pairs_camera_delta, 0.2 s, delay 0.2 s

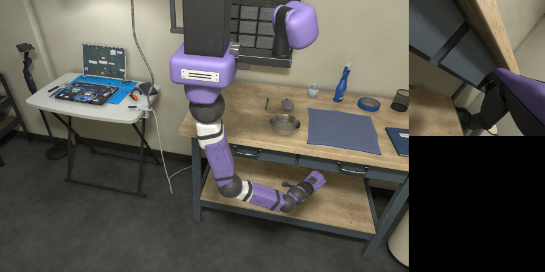R 539 222 1452, 47 34 81, 56 -83 3, 35, tips 17 11 122, 15 86 121, 7 35 83, -9 31 75, -18 31 68. Base. Camera 1042, 0 -79 -61

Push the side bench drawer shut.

position x=-34 y=+18 z=-59 rotation rx=+0.0 ry=+9.1 rz=+6.7 grip=+30 thumb thumb_x=-2 thumb_y=-21 thumb_z=+0 index index_x=+0 index_y=+18 index_z=-2 middle middle_x=+0 middle_y=+1 middle_z=+3 ring ring_x=+0 ring_y=+0 ring_z=+2 little little_x=+1 little_y=+1 little_z=+2 | base forward=+0 left=+0 turn_left=+0.0
